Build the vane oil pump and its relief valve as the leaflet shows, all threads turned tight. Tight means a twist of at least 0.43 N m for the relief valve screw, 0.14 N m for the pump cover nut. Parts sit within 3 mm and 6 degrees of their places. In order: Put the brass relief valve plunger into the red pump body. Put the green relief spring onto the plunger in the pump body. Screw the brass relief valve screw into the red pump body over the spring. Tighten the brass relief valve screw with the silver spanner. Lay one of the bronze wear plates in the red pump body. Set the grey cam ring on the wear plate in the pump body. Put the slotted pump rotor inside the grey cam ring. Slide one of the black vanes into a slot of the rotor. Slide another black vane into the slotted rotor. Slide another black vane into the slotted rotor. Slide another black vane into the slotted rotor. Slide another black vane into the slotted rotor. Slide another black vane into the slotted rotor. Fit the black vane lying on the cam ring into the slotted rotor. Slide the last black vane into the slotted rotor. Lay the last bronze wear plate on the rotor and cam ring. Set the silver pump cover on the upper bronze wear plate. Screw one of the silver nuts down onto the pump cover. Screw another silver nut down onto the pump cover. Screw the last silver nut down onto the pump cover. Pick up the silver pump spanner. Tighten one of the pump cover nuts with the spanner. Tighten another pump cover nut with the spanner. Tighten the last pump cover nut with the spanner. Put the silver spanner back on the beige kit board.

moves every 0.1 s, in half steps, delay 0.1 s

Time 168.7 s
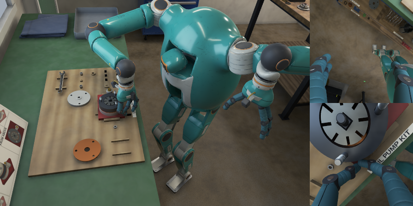C545 R484696433500600499561500579008t500491645i512502642m488531647e445639496 L584641378500600500435500576126t500575645i512426647m488426647e655595396

R510476503i500501501
R506456502
R502436501
R500424500
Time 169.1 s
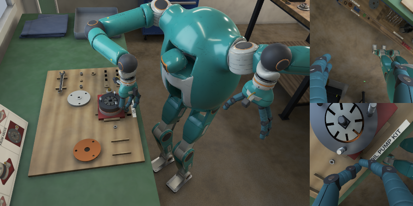C545 R485687433500600499561501579008t500492645i512503643m488531647e444634495 L584641378500600500435500576126t500575645i512426647m488426647e655595396

R497426503500502500500
R489448503500514500500
R480472505500530500500
R475490508502538501500
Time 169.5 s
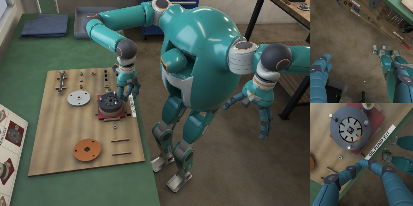C545 R483676434500600499570501572008t500492645i512503643m488531647e443628496 L584641378500600500435500576126t500575645i512426647m488426647e655595396

R473498508500538500500
R471502507500538500500
R471500507500540500500
R473500508500540500500
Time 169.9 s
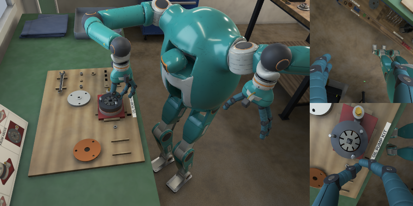C545 R477675435500600499587500549008t500492645i512503643m488531647e442628500 L584641378500600500435500576126t500575645i512426647m488426647e655595396

R477500509500538500500
R482500506500538500500
R487500503500538500500
R484500504500530500500
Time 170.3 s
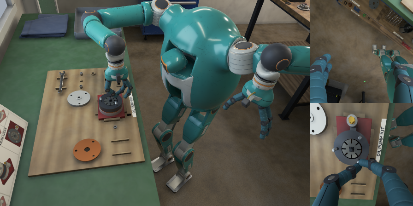C545 R473675437500600499598500522008t500492645i512503643m488531647e441628503 L584641378500600500435500576126t500575645i512426647m488426647e655595396

R482502506500520500500e495494513
R484512506500510500500
R487524503
R494532500
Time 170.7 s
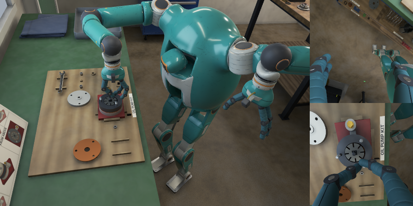C545 R469678438500600499599500513008t500492645i512503643m488531647e440628506 L584641378500600500435500576126t500575645i512426647m488426647e655595396

R498534499500500500500
R500524500
hold
hold
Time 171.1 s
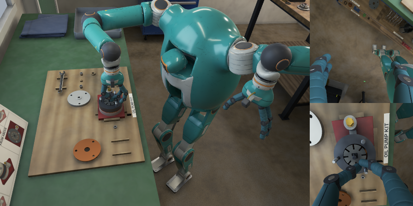C545 R469683438500600499599500513008t500492645i512503643m488531647e440631506 L584641378500600500435500576126t500575645i512426647m488426647e655595396

hold
R500492500
R500486500
R500488500
hold
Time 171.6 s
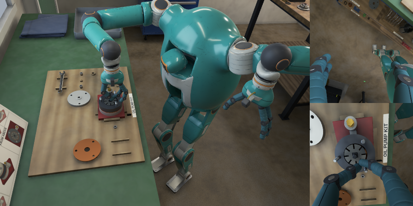C545 R469681438500600499599500513008t500492645i512503643m488531647e440630506 L584641378500600500435500576126t500575645i512426647m488426647e655595396

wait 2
Rt500484500i500513502m500520500
Rm500521500
Rt500484501i500513502m500521500
Ri500514502m500516499
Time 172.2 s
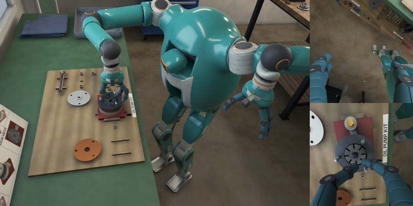C545 R469681438500600499599500513033t500479645i512512645m488547647e440630506 L584641378500600500435500576126t500575645i512426647m488426647e655595396

Rm500512499
Rt500499500m500511499
hold
hold
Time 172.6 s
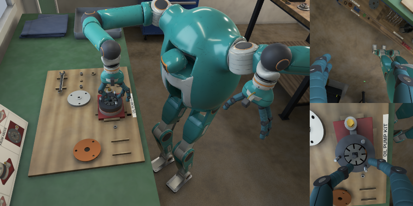C545 R469681438500600499599500513051t500474646i512523647m488562647e440630506 L584641378500600500435500576126t500575645i512426647m488426647e655595396

Rm500501500
hold
hold
R506482493499484502500
R512466487499466504500
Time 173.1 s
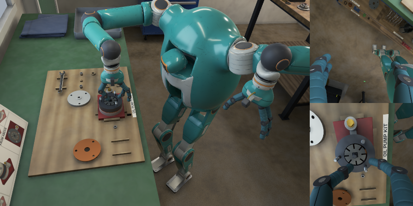C545 R469679437499600499599501517052t500475646i512524647m488564646e440629505 L584641378500600500435500576126t500575645i512426647m488426647e655595396

R521472476498444506500
R526492470498426506500
R527500468497418505500
R527500466497416505500
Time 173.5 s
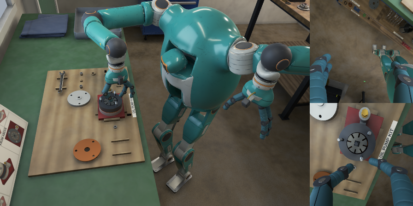C545 R474676431496600496578505562052t500475646i512524647m488564646e442627499 L584641378500600500435500576126t500575645i512426647m488426647e655595396

R527500468495418505500
R527500468495416505500
R527502468493416502500e509494480
R525504469494420500500
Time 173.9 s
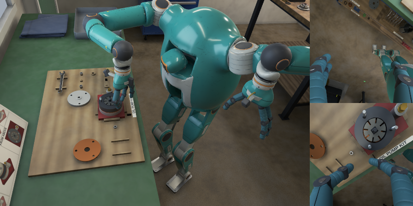C545 R480676424497599490527510596052t500475646i512524647m488564646e444627493 L584641378500600500435500576126t500575645i512426647m488426647e655595396

R518516478496442501500
R512530487498464501500
R506544493498482499500
R501550498
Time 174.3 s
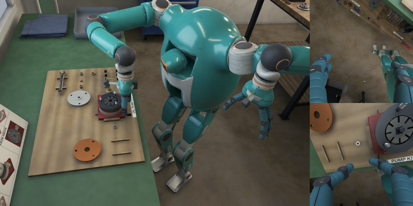C545 R483682421500599488497512599052t500475646i512524647m488564646e446630492 L584641378500600500435500576126t500575645i512426647m488426647e655595396

R500554500
R500550500
R500530500
R500510500
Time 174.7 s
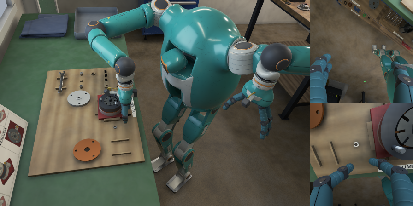C545 R483692421500599488497512599052t500475646i512524647m488564646e446636492 L584641378500600500435500576126t500575645i512426647m488426647e655595396

hold
hold
R500510500
R500520500
R500524500
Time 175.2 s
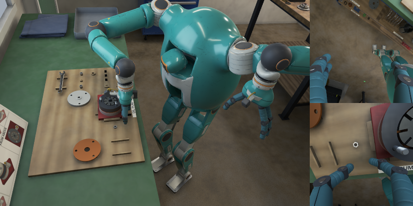C545 R483693420500599487497513599052t500475646i512524647m488564646e446637492 L584641378500600500435500576126t500575645i512426647m488426647e655595396

R500520500
R501512498
R502504494
R502502492
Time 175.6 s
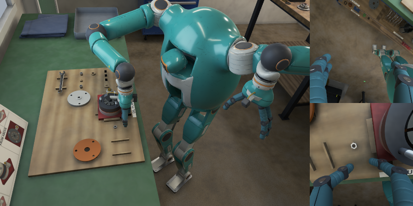C545 R483697420500599488497512599052t500475646i512524647m488564646e447638492 L584641378500600500435500576126t500575645i512426647m488426647e655595396

R502500494
R500500494
R500500494
R502498494
